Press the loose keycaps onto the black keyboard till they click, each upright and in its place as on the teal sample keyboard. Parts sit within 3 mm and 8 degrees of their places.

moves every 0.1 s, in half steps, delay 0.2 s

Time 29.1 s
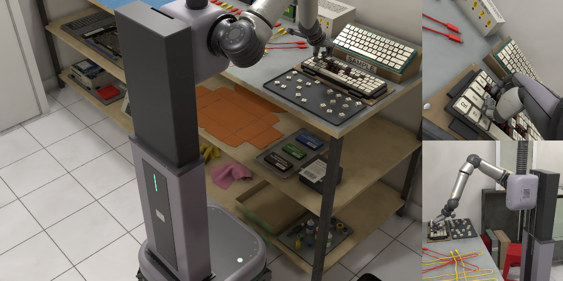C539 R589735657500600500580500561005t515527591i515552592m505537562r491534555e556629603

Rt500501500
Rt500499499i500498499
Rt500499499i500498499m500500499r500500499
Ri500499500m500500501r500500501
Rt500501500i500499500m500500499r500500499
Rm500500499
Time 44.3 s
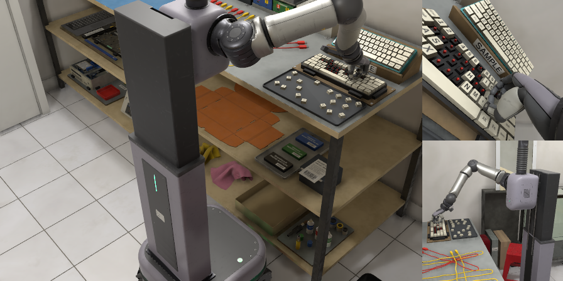C539 R614737628500600500578500562000t515530589i516548590m505537561r492534554e579640562

R419478413500576500500i500501500
R413488405500582500500
R430498424500568500500
R452504451498546499500
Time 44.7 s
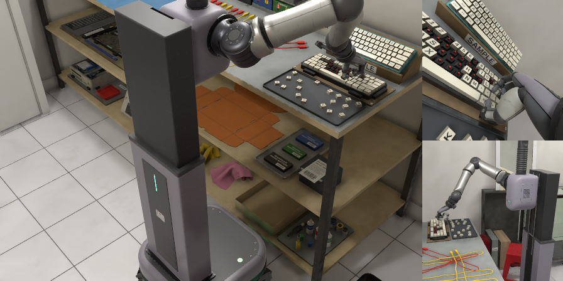C539 R607732619500600500591500540011t514523591i515557592m505537562r492534555e577636555

R475506476
R488506491
R496502499500502500500
hold
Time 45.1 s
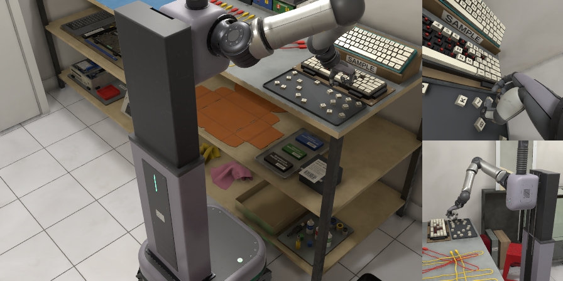C539 R597732608500600500600500509011t514523591i515556592m505537562r492534555e577636551

hold
hold
R497522501
R498544499498502499500
R498552499
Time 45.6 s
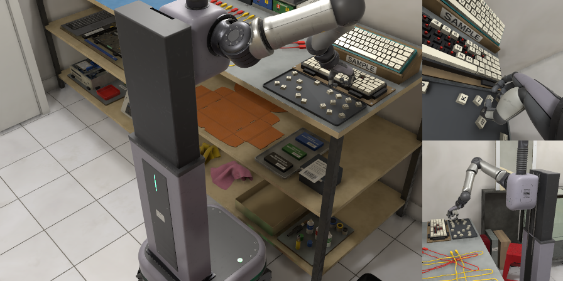C539 R597733608500600501600500508011t514523591i515556592m505537562r492534555e577636551

R499544502
R499528502
R497516501t500504500i500496500
Rt500505500i500495500
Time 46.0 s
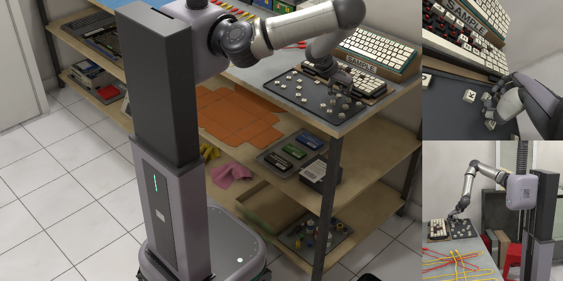C539 R597741608500600500600500507011t514523591i515556592m505537562r492534555e579641555

hold
Ri500497500
Rt500498499i500499499
Rt500500498i500497498m500500499r500500499
